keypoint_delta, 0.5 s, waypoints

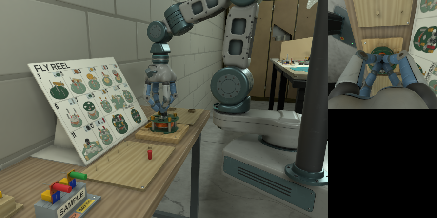R -13 213 851, -1 100 -1, -40 0 92, 11, tips 0 -16 155, 14 0 154, 0 14 154, -14 0 154. Base. Camera 317, 0 25 97, 100 1 0

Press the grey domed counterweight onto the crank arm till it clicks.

R503500507504501497500501505t500498501i500501500m500501501r500501500 B500500500
